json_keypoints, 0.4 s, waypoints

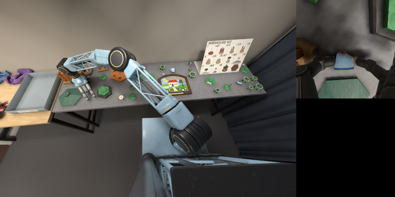R 527 749 17, -3 -2 -100, -88 -47 4, 50, tips 0 -37 159, 30 125 157, 0 35 162, -30 124 157. Base. Head -2 63. Camera 3 202 804, 45 -1 -89, -3 -100 0
{"arm": {"points": [530.0, 751.5, 136.8, 557.2, 765.4, 15.7, 495.9, 732.5, 18.1], "thumb": [0.0, -37.4, 159.3], "index": [30.3, 125.0, 156.6], "middle": [0.0, 35.5, 161.5], "ring": [-30.3, 124.4, 156.8]}, "base": [0.0, 0.0, 0.000], "head": [-0.030, 1.099]}

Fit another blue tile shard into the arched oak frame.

{"arm": {"points": [530.3, 751.5, 133.0, 557.3, 765.4, 11.9, 496.5, 732.8, 14.2], "thumb": [0.0, -36.4, 158.8], "index": [30.3, 124.9, 156.7], "middle": [0.0, 34.6, 161.1], "ring": [-30.3, 124.7, 156.6]}, "head": [-0.028, 1.099]}
